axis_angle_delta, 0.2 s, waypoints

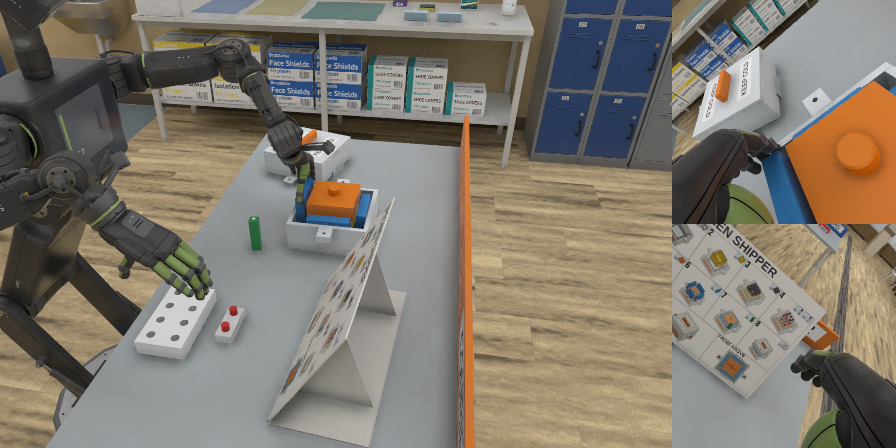R 468 -387 297, 0 0 -100, 100 0 0, 96, tips 15 -25 116, 21 118 116, 4 119 118, -12 119 114, -28 112 97. L 544 209 130, 0 -2 -100, 0 -100 2, 96, tips 16 14 122, 21 -112 121, 4 -111 123, -12 -105 122, -28 -103 103. Base. Camera 879 -984 865, -17 81 -57, 98 20 -1

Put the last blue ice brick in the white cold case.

right position: 0.0 0.0 0.0; rotation: -0.61 -0.79 -0.04 0.1; thumb: 0.0 0.0 0.0; index: 0.0 0.0 0.0; middle: 0.0 0.0 0.0; ring: 0.0 0.0 0.0; little: -0.1 0.2 -0.2
left position: 0.0 0.0 -0.2; rotation: -0.05 -0.87 0.50 0.1; gripper: 9.5; thumb: -0.2 -1.4 0.2; index: -0.1 2.3 0.6; middle: 0.0 0.8 0.1; ring: 0.0 0.0 0.0
